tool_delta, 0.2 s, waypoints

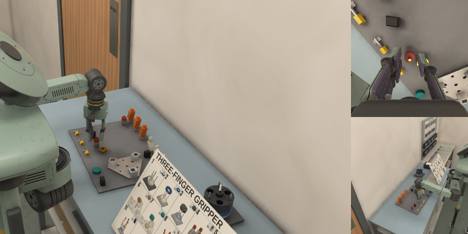R -233 951 1375, 0 100 0, 100 0 -7, 31. Base. Camera 1014, 5 52 85, 100 -9 0

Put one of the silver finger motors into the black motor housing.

R500500506500500500500
